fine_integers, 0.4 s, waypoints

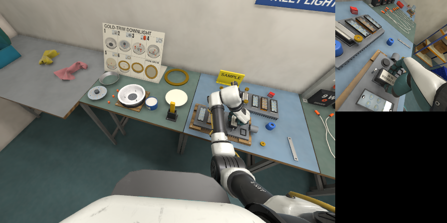R 476 -335 65, 6 6 -100, -25 -97 -8, 33, tips 15 23 124, 23 71 126, 6 71 125, -11 43 56, -22 42 50. Base. Camera 65 1 709, 57 4 -82, 7 -100 0
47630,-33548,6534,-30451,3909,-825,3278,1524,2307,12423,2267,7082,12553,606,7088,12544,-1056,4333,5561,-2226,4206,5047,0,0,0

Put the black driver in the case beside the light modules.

47617,-33446,6188,-31026,3980,-209,1819,1694,4089,11952,2171,6057,12338,556,6287,12250,-1077,4361,5551,-2156,4120,5092,-3,1,0
